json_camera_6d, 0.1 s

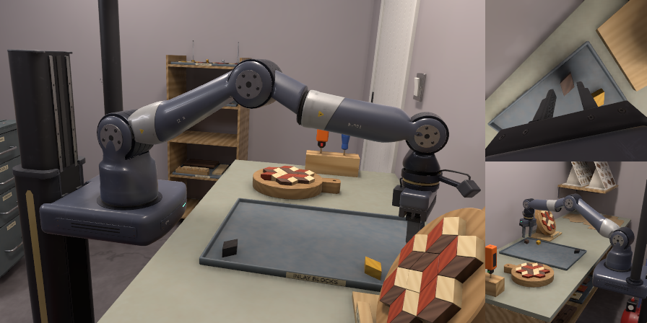R 338 164 743, 2 97 24, -56 21 -80, 44. Base. Camera 404, 4 -96 -27
{"arm": {"position": [0.338, 0.164, 0.743], "rotation": [0.826, 0.123, -0.551, -0.564, 0.211, -0.798], "gripper": 0.044}, "base": [0.000, 0.000, 0.000]}

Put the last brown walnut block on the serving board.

{"arm": {"position": [0.338, 0.169, 0.743], "rotation": [0.820, 0.119, -0.560, -0.573, 0.206, -0.794], "gripper": 0.044}, "base": [0.000, 0.000, 0.000]}
